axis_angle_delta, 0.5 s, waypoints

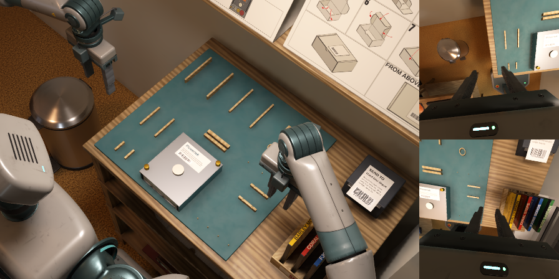R 494 -312 185, 0 1 -100, 1 -100 -1, 36. L 437 249 186, 0 0 -100, 0 -100 0, 72. Base. Camera -27 -510 1331, 40 32 -86, 67 -74 3

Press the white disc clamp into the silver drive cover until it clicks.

right position: 0.4 -2.0 0.1; rotation: -0.92 -0.23 -0.32 0.5
left position: 0.0 0.0 -0.1
base: 0.0 0.0 0.0
